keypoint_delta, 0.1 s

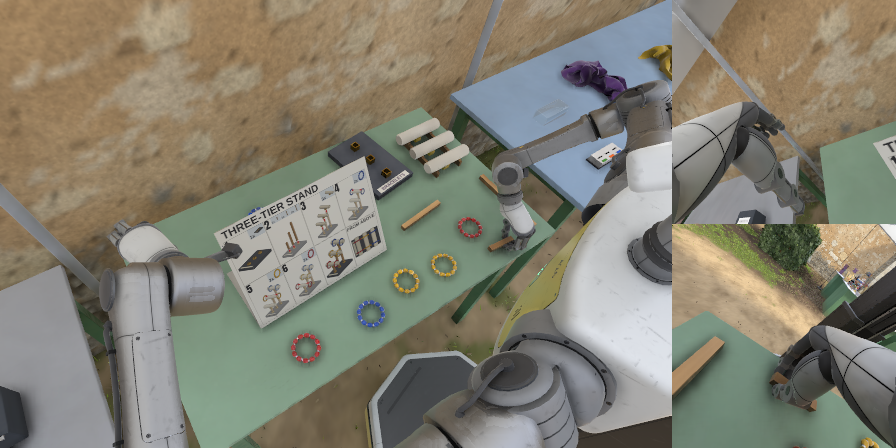R 559 1020 644, -1 100 0, 51 0 -86, 12, tips 16 35 134, 25 63 136, 7 63 135, -11 61 131. L -300 661 364, -29 93 24, 71 37 -60, 104, tips 9 10 133, 25 -112 135, 6 -113 135, -11 -113 131. Base. Camera 1038, 3 83 56, 100 -4 0

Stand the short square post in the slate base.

R501488500504500489492500510t502524491i498485494m499495497r500498499 L500500500500500500500499500 B500500500
